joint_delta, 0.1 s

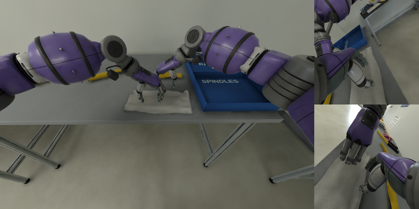R joints 118 24 -83 63 112 -67 -49, 618 -34 921, 0 0 -100, 13 99 0, 55, tips 15 12 125, 21 81 125, 4 82 125, -12 82 121. L joints 119 36 -87 93 106 -59 -31, 528 26 921, 0 1 -100, -13 99 1, 55, tips 15 -12 125, 21 -82 125, 4 -82 125, -13 -82 122. Torso joints 359. Base. Head 0 46. Camera 187 0 1239, 70 0 -72, 0 -100 0

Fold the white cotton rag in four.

R490455508451510473439499t500500500i500500500m500500500r500500500 L482468510479515487444501t500500500m500500500r500500500 B500500500 E500499
